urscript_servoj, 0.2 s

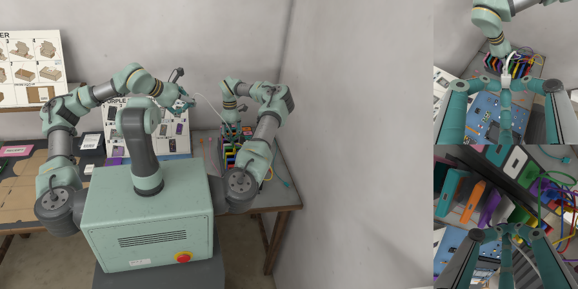R joints 106 37 -123 76 -98 100 0, 536 -311 190, -20 -5 -98, -98 0 20, 0, tips 0 -4 145, 7 6 146, -7 6 146. L joints 95 16 -66 109 -121 81 -56, 463 -128 426, 27 -70 -66, -69 -62 38, 8, tips 0 16 133, 14 -8 134, -4 -2 127. Torso joints 422. Base. Camera -422 -77 1002, 74 -13 -66, -16 -99 2
servoj([1.8584, 0.6457, -2.1407, 1.3200, -1.7185, 1.7531, -0.0060]) # right
rq_move(255) # right
set_thumb([0.000, -0.004, 0.145]) # right
set_index([0.007, 0.006, 0.146]) # right
set_middle([-0.007, 0.006, 0.146]) # right
servoj([1.6634, 0.2877, -1.1544, 1.9007, -2.1121, 1.4057, -0.9718]) # left
rq_move(240) # left
set_thumb([0.000, 0.016, 0.133]) # left
set_index([0.014, -0.008, 0.134]) # left
set_middle([-0.004, -0.002, 0.127]) # left
set_torso([0.422])
set_base([0.000, 0.000, 0.0000])

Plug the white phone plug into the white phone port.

servoj([1.8484, 0.6442, -2.1426, 1.3189, -1.7187, 1.7459, -0.0047]) # right
set_thumb([0.000, 0.000, 0.143]) # right
set_index([-0.002, -0.001, 0.141]) # right
set_middle([0.001, -0.001, 0.141]) # right
servoj([1.6634, 0.2857, -1.1549, 1.8940, -2.1095, 1.4052, -0.9764]) # left
rq_move(255) # left
set_thumb([-0.001, 0.008, 0.128]) # left
set_index([0.007, 0.003, 0.126]) # left
set_base([0.000, 0.000, 0.0002])
